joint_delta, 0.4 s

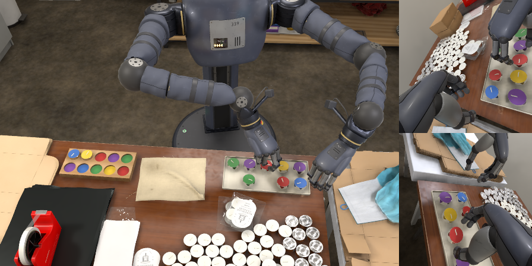R joints 98 18 -104 98 65 -55 59, 546 57 48, -1 0 -100, 84 54 -1, 48, tips 15 15 124, 24 78 125, 6 78 125, -10 41 66, -21 39 59. L joints 82 38 -72 68 99 -69 -34, 658 192 90, 0 0 -100, -51 86 0, 36, tips 15 -22 125, 21 -72 125, 4 -73 125, -12 -73 122, -28 -74 109. Torso joints 518. Base. Camera 1263 -165 1032, -66 2 -76, 10 99 -5

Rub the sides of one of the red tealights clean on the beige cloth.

R487492497493477505517500t500500500r500500499l499500500 L501499499500499500501499t500500500i500500500m500501500r500500500l500500500 B500500500
